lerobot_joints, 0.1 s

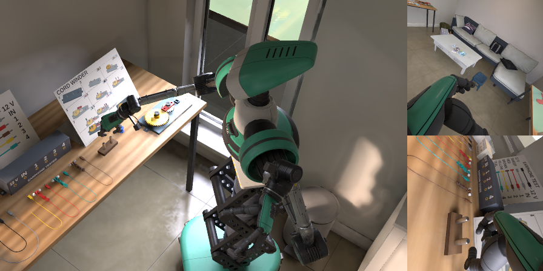R joints 18 45 -23 84 33 -45 -4, 544 -383 66, 11 -28 -96, 96 29 2, 16, tips 17 25 107, 17 69 108, 6 43 74, -10 40 66, -22 39 60. L joints -27 54 102 144 66 -115 107, 222 502 569, 85 -1 -53, 8 -98 15, 96, tips 15 12 123, 21 -106 124, 4 -106 125, -13 -107 122, -28 -104 102. Torso joints 341. Base. Camera 497 1119 1613, -18 -67 -72, -98 18 8
{"right_j1.pos": 17.7, "right_j2.pos": 44.9, "right_j3.pos": -23.0, "right_j4.pos": 84.3, "right_j5.pos": 32.7, "right_j6.pos": -45.4, "right_j7.pos": -4.5, "right_grip.pos": 16, "right_thumb_x.pos": 17.5, "right_thumb_y.pos": 25.3, "right_thumb_z.pos": 106.8, "right_index_x.pos": 17.4, "right_index_y.pos": 68.8, "right_index_z.pos": 107.6, "right_middle_x.pos": 6.2, "right_middle_y.pos": 43.5, "right_middle_z.pos": 74.2, "right_ring_x.pos": -9.8, "right_ring_y.pos": 40.1, "right_ring_z.pos": 66.1, "right_little_x.pos": -21.5, "right_little_y.pos": 38.7, "right_little_z.pos": 59.9, "left_j1.pos": -26.9, "left_j2.pos": 53.8, "left_j3.pos": 102.4, "left_j4.pos": 143.9, "left_j5.pos": 66.2, "left_j6.pos": -114.8, "left_j7.pos": 107.5, "left_grip.pos": 100, "left_thumb_x.pos": 15.1, "left_thumb_y.pos": 12.0, "left_thumb_z.pos": 123.1, "left_index_x.pos": 21.1, "left_index_y.pos": -105.6, "left_index_z.pos": 124.2, "left_middle_x.pos": 4.0, "left_middle_y.pos": -106.2, "left_middle_z.pos": 125.3, "left_ring_x.pos": -12.6, "left_ring_y.pos": -106.9, "left_ring_z.pos": 121.5, "left_little_x.pos": -28.1, "left_little_y.pos": -104.4, "left_little_z.pos": 102.2, "t1.pos": 341.0, "forward.pos": 0.0, "left.pos": 0.0, "turn_left.pos": 0.0}

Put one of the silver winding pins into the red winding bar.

{"right_j1.pos": 17.7, "right_j2.pos": 44.2, "right_j3.pos": -23.3, "right_j4.pos": 82.9, "right_j5.pos": 32.3, "right_j6.pos": -44.3, "right_j7.pos": -4.7, "right_grip.pos": 16, "right_thumb_x.pos": 17.5, "right_thumb_y.pos": 25.2, "right_thumb_z.pos": 106.8, "right_index_x.pos": 17.4, "right_index_y.pos": 68.9, "right_index_z.pos": 107.6, "right_middle_x.pos": 6.1, "right_middle_y.pos": 43.5, "right_middle_z.pos": 73.6, "right_ring_x.pos": -9.8, "right_ring_y.pos": 40.1, "right_ring_z.pos": 65.4, "right_little_x.pos": -21.4, "right_little_y.pos": 38.8, "right_little_z.pos": 59.9, "left_j1.pos": -26.9, "left_j2.pos": 53.8, "left_j3.pos": 102.4, "left_j4.pos": 143.9, "left_j5.pos": 66.2, "left_j6.pos": -114.8, "left_j7.pos": 107.5, "left_grip.pos": 100, "left_thumb_x.pos": 15.1, "left_thumb_y.pos": 12.0, "left_thumb_z.pos": 123.1, "left_index_x.pos": 21.1, "left_index_y.pos": -105.6, "left_index_z.pos": 124.2, "left_middle_x.pos": 4.0, "left_middle_y.pos": -106.2, "left_middle_z.pos": 125.3, "left_ring_x.pos": -12.6, "left_ring_y.pos": -106.9, "left_ring_z.pos": 121.5, "left_little_x.pos": -28.1, "left_little_y.pos": -104.4, "left_little_z.pos": 102.2, "t1.pos": 341.0, "forward.pos": 0.0, "left.pos": 0.0, "turn_left.pos": 0.0}
